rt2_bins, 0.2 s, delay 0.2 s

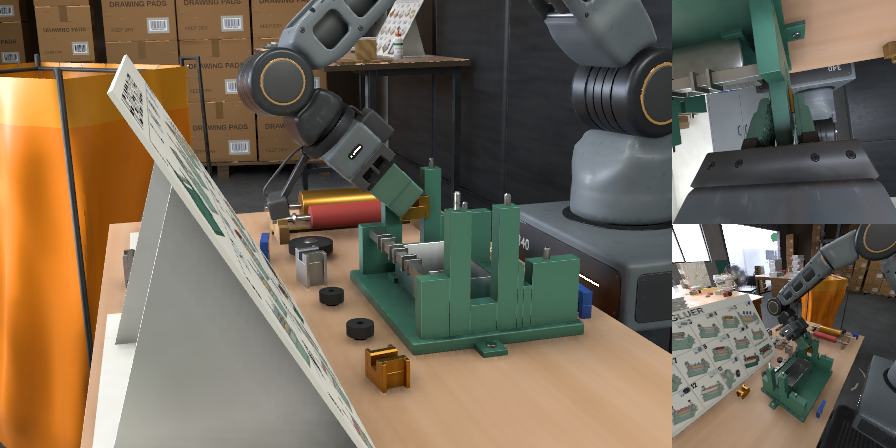R 404 87 100, -72 0 -69, 0 -100 -1, 25. Base. Camera 675 927 297, -22 -94 -25, -97 23 -3

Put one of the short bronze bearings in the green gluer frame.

0 127 128 119 128 128 128 199 128 128 128
